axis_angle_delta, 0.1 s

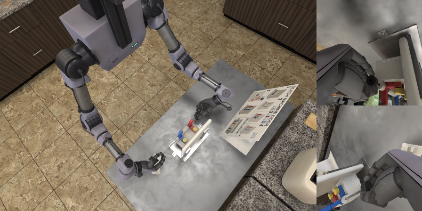R 482 -199 956, 0 100 0, 56 0 -83, 20, tips 15 28 125, 22 62 126, 5 64 125, -11 40 67, -27 37 60. L 483 121 964, -4 -100 -1, 48 -3 88, 16, tips 15 -29 124, 22 -61 125, 5 -59 125, -12 -43 56, -28 -40 50. Base. Camera 640 -277 2010, -34 25 -91, 71 70 -7

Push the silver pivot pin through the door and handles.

right position: 0.0 0.0 0.1; gripper: 0.6; thumb: 0.1 0.4 -0.1; index: 0.0 -0.3 -0.1; middle: 0.0 -0.1 0.0; ring: 0.0 0.0 0.0; little: 0.0 0.0 0.0
left position: 0.0 -1.0 0.0; rotation: -0.03 0.97 -0.23 1.2; gripper: 0.2; thumb: 0.1 -1.6 -0.4; index: 0.0 0.8 -0.3; middle: 0.0 0.8 -0.4; ring: 0.0 0.0 0.0; little: 0.0 0.0 0.0
base: 0.0 0.0 0.0
